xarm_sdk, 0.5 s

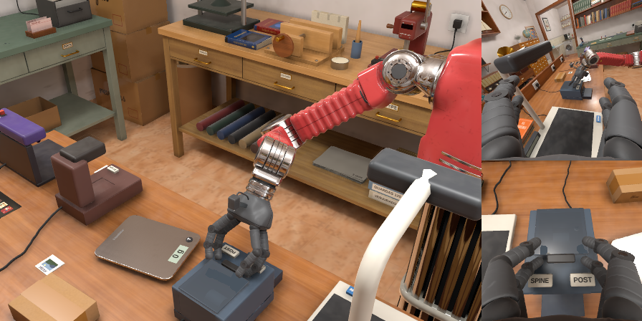R 569 -352 126, 65 0 -76, 0 -100 0, 64, tips 18 -40 147, 18 40 146, -18 40 146, -18 -40 146. L 417 66 396, 40 -91 -12, -88 -35 -31, 126, tips 18 74 147, 18 -74 147, -18 -74 147, -18 74 147. Camera 1110 111 835, -66 -52 -54, -62 78 -1
right.set_servo_cartesian([568.7, -351.8, 125.8, -179.9, -40.2, -0.1])
right.set_gripper_position(430)
right.move_thumb(18.4, -39.7, 146.8)
right.move_index(18.4, 40.0, 146.5)
right.move_middle(-18.4, 40.2, 146.4)
right.move_ring(-18.4, -40.0, 146.4)
left.set_servo_cartesian([417.5, 65.9, 395.6, -111.1, -70.6, -136.0])
left.set_gripper_position(850)
left.move_thumb(18.4, 74.0, 146.6)
left.move_index(18.4, -74.1, 146.5)
left.move_middle(-18.4, -74.1, 146.5)
left.move_ring(-18.4, 74.1, 146.5)

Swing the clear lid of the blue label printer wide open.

right.set_servo_cartesian([567.9, -351.9, 123.4, -179.9, -40.2, -0.2])
right.set_gripper_position(234)
right.move_thumb(18.4, -26.0, 146.8)
right.move_index(18.4, 26.2, 146.5)
right.move_middle(-18.4, 26.8, 146.4)
right.move_ring(-18.4, -28.5, 146.5)
left.set_servo_cartesian([417.4, 65.8, 395.7, -111.0, -70.5, -136.1])
